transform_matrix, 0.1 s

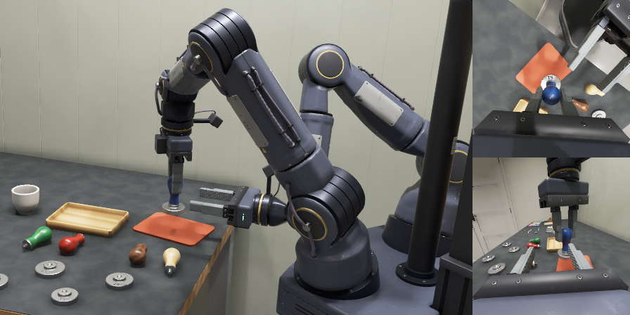R 390 212 114, 83 56 0, 56 -83 0, 67. L 471 220 124, 0 0 -100, -89 45 0, 35. Camera -639 1106 684, 68 -66 -33, -68 -73 7
right matrix: 0.000 0.563 0.826 0.390 0.004 -0.826 0.563 0.212 1.000 0.003 -0.003 0.114; gripper: 0.067
left matrix: -0.451 -0.893 0.000 0.471 -0.893 0.451 0.000 0.220 0.000 0.000 -1.000 0.124; gripper: 0.035

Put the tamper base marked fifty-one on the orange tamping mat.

right matrix: 0.000 0.563 0.827 0.390 0.004 -0.827 0.563 0.213 1.000 0.003 -0.002 0.114
left matrix: -0.451 -0.892 0.003 0.484 -0.892 0.451 -0.001 0.203 0.000 -0.003 -1.000 0.091; gripper: 0.029
